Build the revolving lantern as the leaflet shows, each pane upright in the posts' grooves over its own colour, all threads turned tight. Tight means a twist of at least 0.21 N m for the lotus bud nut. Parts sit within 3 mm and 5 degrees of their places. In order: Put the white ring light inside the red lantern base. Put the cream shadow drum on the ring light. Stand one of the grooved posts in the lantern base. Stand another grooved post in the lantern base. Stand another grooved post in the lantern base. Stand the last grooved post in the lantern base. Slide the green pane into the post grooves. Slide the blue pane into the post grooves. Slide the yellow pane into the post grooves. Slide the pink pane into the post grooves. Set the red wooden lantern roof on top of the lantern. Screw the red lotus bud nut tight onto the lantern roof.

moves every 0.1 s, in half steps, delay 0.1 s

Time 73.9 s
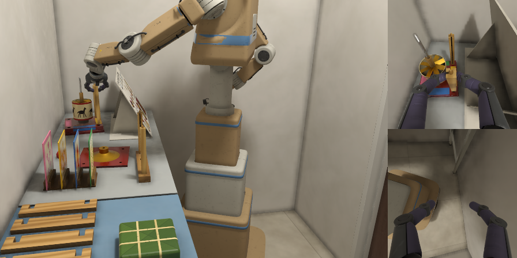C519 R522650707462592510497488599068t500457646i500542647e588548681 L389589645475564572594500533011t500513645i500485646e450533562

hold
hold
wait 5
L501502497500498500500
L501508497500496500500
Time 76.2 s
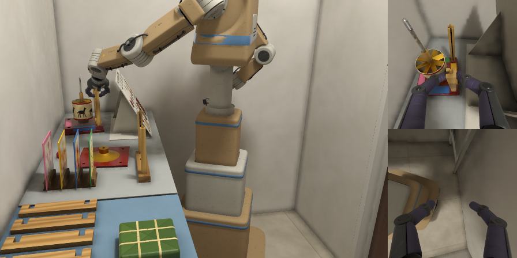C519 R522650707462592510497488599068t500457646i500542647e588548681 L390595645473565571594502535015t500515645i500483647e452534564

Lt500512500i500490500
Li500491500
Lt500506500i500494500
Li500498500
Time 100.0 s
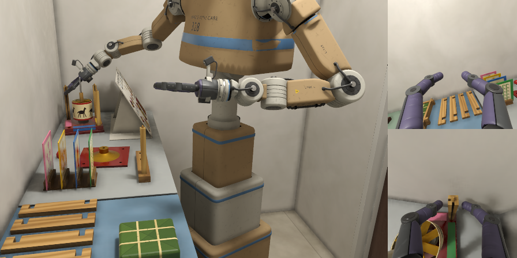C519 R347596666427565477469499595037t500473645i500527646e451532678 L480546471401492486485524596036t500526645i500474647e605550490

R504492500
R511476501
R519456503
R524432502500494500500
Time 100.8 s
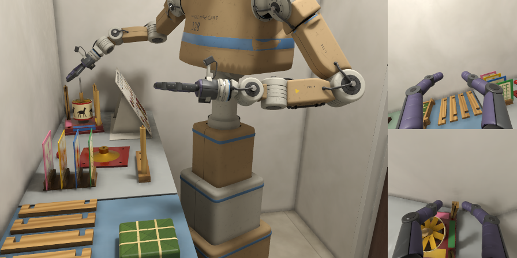C519 R352577665429564471462499592038t500472646i500527646e457524687 L480546471401492486485525596036t500526645i500474647e605549490

R531420426500470500500
R535434414500468500500
R535444405498464499500
R539458398498464499500e478474499
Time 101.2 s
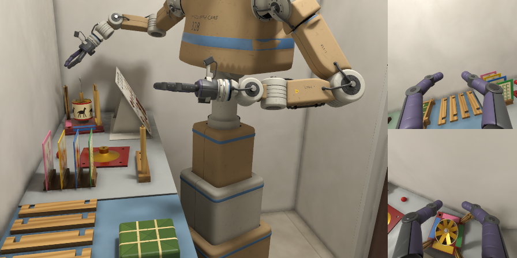C519 R358561651436564457443498582038t500472646i500527646e456518690 L480546471401492486485524596036t500526645i500474647e605550490

R540468397498464499500
R545478397498462499500
R546482398498460499500
R548488399498460499500
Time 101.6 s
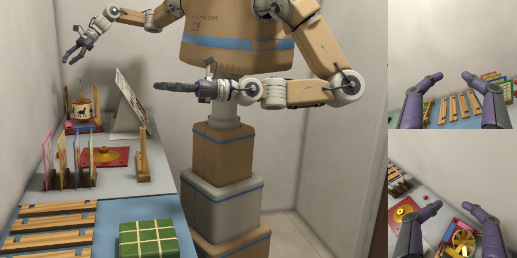C519 R367554629450564442424499565038t500472646i500527646e451513689 L480546471401492486485524596036t500526645i500474647e605550490

R550492400500462500500
R548496412499466502500e469454490
R545500422497470501500e468456487
R546502427498470499500e470486479
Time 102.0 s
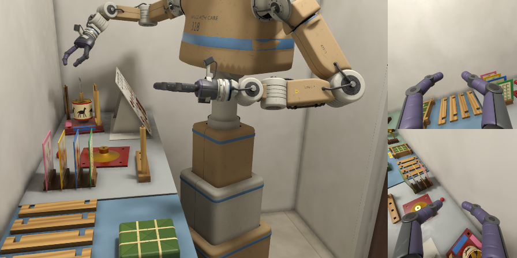C519 R377553608467565431409499542038t500472646i500527646e445505687 L480546471401492486485524596036t500526645i500474647e605550490

R548504428498470499500e473532470
R555506419498468499500e474554461
R565512414500466500500e469558452
R568514412500466500500
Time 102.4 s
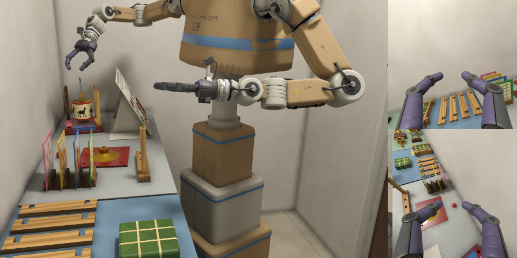C519 R387555591483564425402500521038t500472646i500527646e439509681 L480546471401492486485524596036t500526645i500474647e605550490

R573516415500468500500
R576516418500470500500
R580520420500470500500
R579522425500474500500
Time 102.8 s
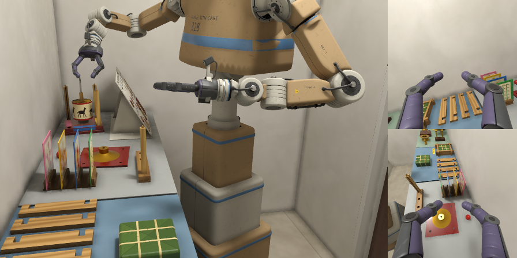C519 R403559573501564423400499497038t500472646i500527646e433520670 L480546471401492486485524596036t500526645i500474647e605550490

R582524428500478500500
R585524432500482500500
R591528433
R591528438
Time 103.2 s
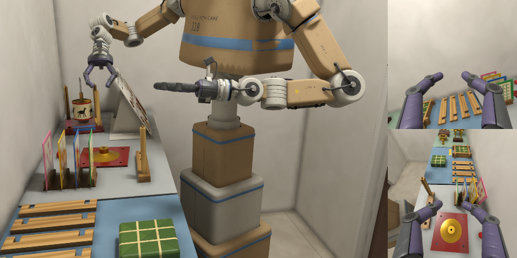C519 R420564557514564425402499481038t500472646i500527646e431528658 L480546471401492486485524596036t500526645i500474647e605550490

R592530439
R593530441498500499500
R591532445
R593534446
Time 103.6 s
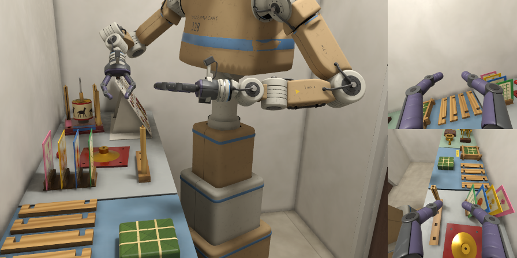C519 R439571543515564425402499480038t500472646i500527646e434539648 L480546471401492486485524596036t500526645i500474647e605550490

R582532453
R569530460
R544528474
R522526485
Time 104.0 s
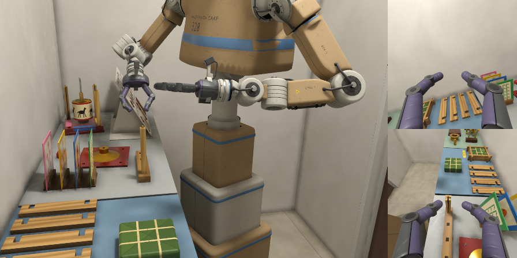C519 R457578533516564425402500480038t500472646i500527646e442549638 L480546471401492486485524596036t500526645i500474647e605550490

R506518494
R503508499
hold
hold
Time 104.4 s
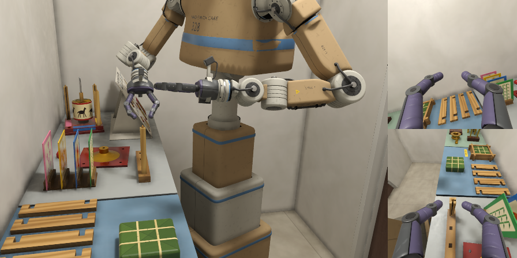C519 R459583530516564425402500480038t500472646i500527646e446552636 L480546471401492486485524596036t500526645i500474647e605550490

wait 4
R498496504
hold
R501498503
hold
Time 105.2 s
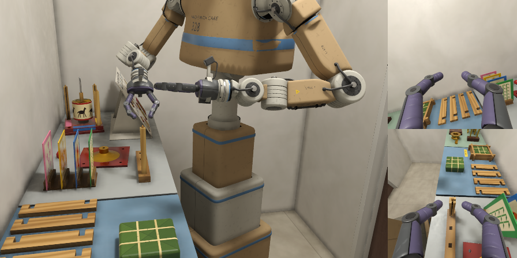C519 R459583530515564425402500480038t500472646i500527646e445551637 L480546471401492486485524596036t500526645i500474647e605550490

R502500501t500504500i500497500
R502508496t500508498i500489498
R501520489t500503500i500497500
R501530485t500510497i500487496
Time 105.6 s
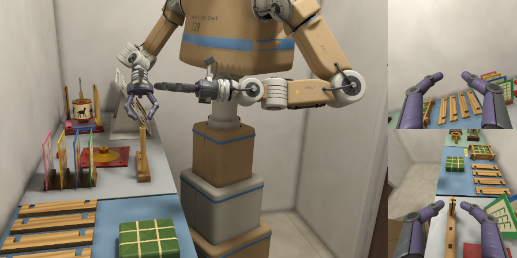C519 R459584529516564425402500480027t500478645i500521645e446552637 L480546471401492486485524596036t500526645i500474647e605550490

R504536484500498500500t500498501i500503501
R503538486
R503536486
R503530490
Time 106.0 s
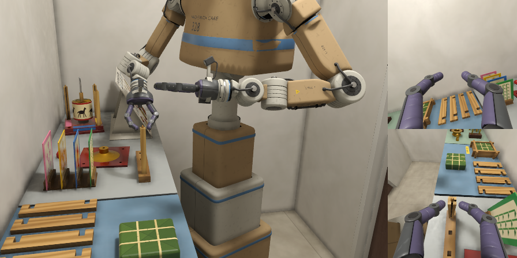C519 R460592526517564425402500479027t500477646i500521646e449554634 L480546471401492486485524596036t500526645i500474647e605550490

R503520495
R502508496
R502502501
hold
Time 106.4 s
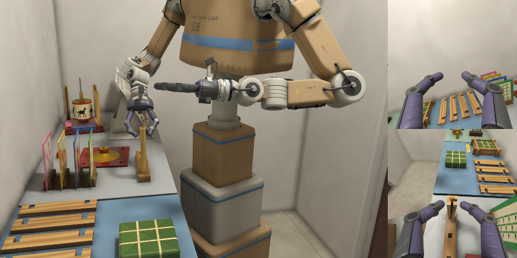C519 R460597524516564425402500479030t500476646i500523646e451556633 L480546471401492486485524596036t500526645i500474647e605550490

hold
Rt500505500i500496500
hold
Rt500505500i500496500
Rt500505500i500496500
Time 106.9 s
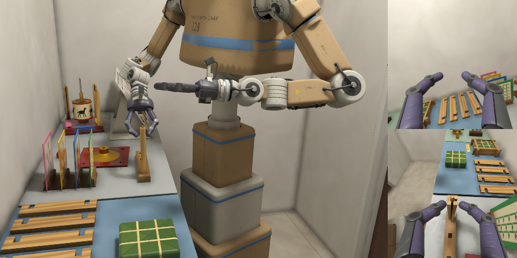C519 R460597524516564425402500479023t500480646i500520646e451556633 L480546471401492486485524596036t500526645i500474647e605550490

Rt500505500i500496500
Rt500505500i500496500
Rt500503500i500495500
Rt500511495i500484493
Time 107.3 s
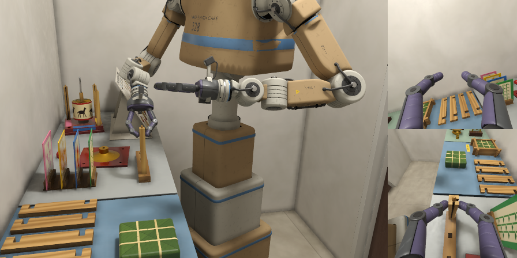C519 R460597524516564425402500479015t500485647i500517647e451556633 L480546471401492486485524596036t500526645i500474647e605550490

Rt500522488i500468482
Rt500530481i500458471
R501494503t500529482i500459473
R501480503t500529483
R498464504500502500500
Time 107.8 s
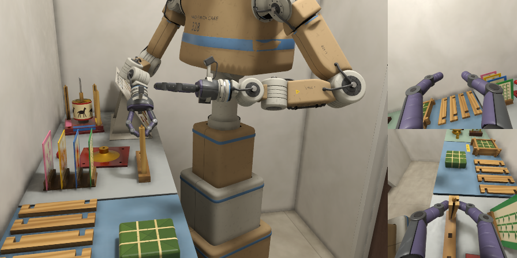C519 R460596524516564425402500479010t500488645i500515646e451556633 L480546471401492486485524596036t500526645i500474647e605550490

R488452509500504500500
R473448520500508500500
R452454538500514500500e469476531
R430462553500520500500
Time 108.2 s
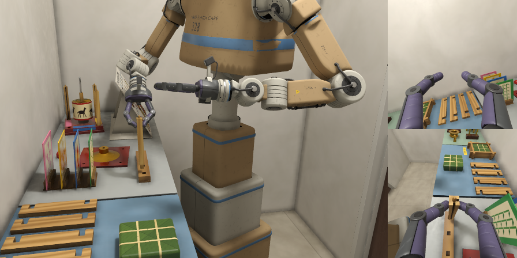C519 R457588526514564424402500482010t500488645i500515646e448554634 L480546471401492486485524596036t500526645i500474647e605550490

R417468564500524500500
R415474568500526500500
R415478568500528500500
R415482568500530500500
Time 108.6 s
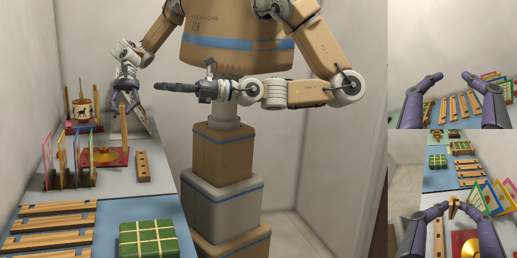C519 R440581538501564423400500499010t500488645i500515646e443548646 L480546471401492486485524596036t500526645i500474647e605550490

R416484571500532500500
R416484575499534502500
R419488579499534502500
R422490576499534502500
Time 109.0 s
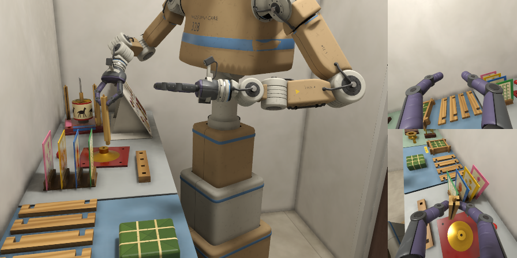C519 R421578554483564425403500522010t500488645i500515646e443541660 L480546471401492486485524596036t500526645i500474647e605550490

R423490579500536500500
R424490582500536500500
R426492583502536501500
R430494583501536503500e509462541
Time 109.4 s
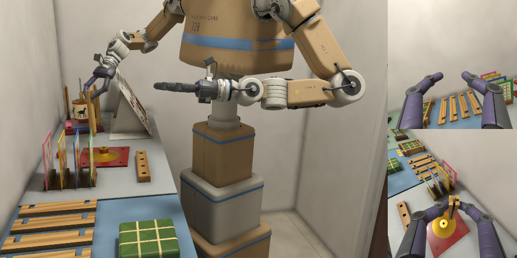C519 R403576571465564432411501546010t500488645i500515646e445534672 L480546471401492486485524596036t500526645i500474647e605550490

R431494585499536502500
R433494586499536502500
R434496589500534500500
R436500588502532501500
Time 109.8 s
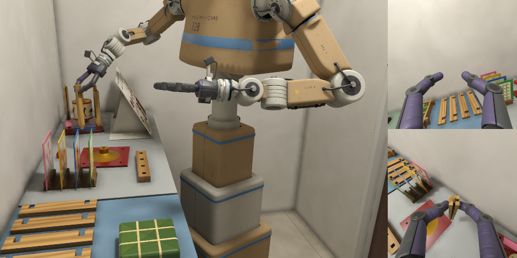C519 R388576589448564443426500567010t500488645i500515646e448526681 L480546471401492486485524596036t500526645i500474647e605550490

R438502589502532501500
R440502590499532502500e520502513
R443504592499530502500e532530504
R448508592502528501500e536550492
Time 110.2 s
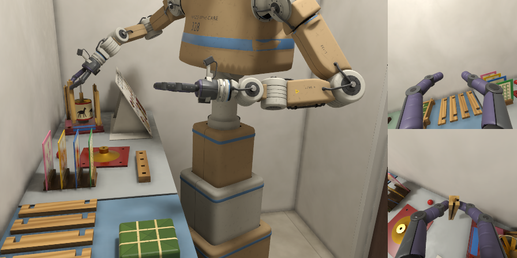C519 R373577609437564456444501583010t500488645i500515646e450521685 L480546471401492486485524596036t500526645i500474647e605550490

R451512587502526501500e532558483
R457516575502522501500e524556477
R469518558500516500500e515538481
R477516542500512500500
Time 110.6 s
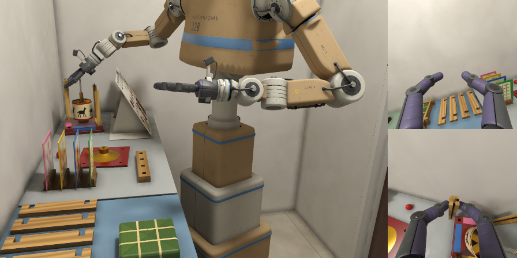C519 R362580628430564469459500591010t500488645i500515646e457532683 L480546471401492486485524596036t500526645i500474647e605550490

R488520526502508501500
R495524513502506501500
R500522504
R502518501
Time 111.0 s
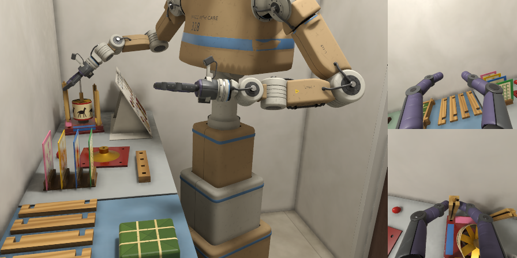C519 R358585634428564473465500594010t500488645i500515646e458535680 L480546471401492486485525596036t500526645i500474647e605550490

R503512499
R503506499
Rt500528484i500458472
hold
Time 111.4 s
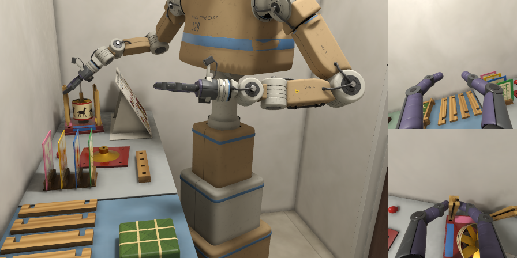C519 R358589635428564474466500594010t500488645i500515646e458537679 L480546471401492486485524596036t500526645i500474647e605550490

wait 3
R505496498
hold
R504494497
hold
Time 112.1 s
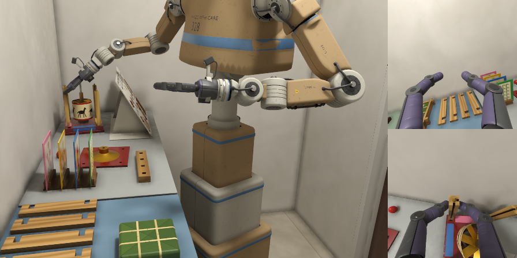C519 R358589634428564474466500594010t500488645i500515646e458537679 L480546471401492486485524596036t500526645i500474647e605550490

R503496499
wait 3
R503496499
hold
hold
R504502502500504500500
R504506502500508500500
R504506502
